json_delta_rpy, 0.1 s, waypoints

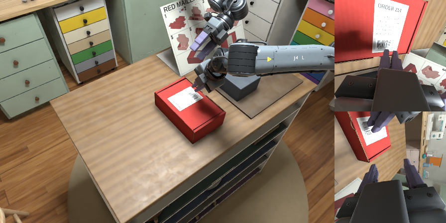R 427 -62 195, 83 0 -56, 56 0 83, 60. L 492 23 122, 3 -47 -88, 0 -88 47, 8. Base. Camera 972 489 787, -37 -51 -78, -81 59 0

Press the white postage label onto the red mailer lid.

{"right": {"position": {"x": 0.3, "y": 0.5, "z": 0.2}, "rotation": {"roll": 0.2, "pitch": 0.0, "yaw": 0.3}}, "left": {"position": {"x": -12.6, "y": 45.1, "z": 57.4}, "rotation": {"roll": 0.3, "pitch": -0.2, "yaw": -0.2}, "grip": 0.64}, "base": {"forward": 0.1, "left": 0.1, "turn_left": 0.0}}
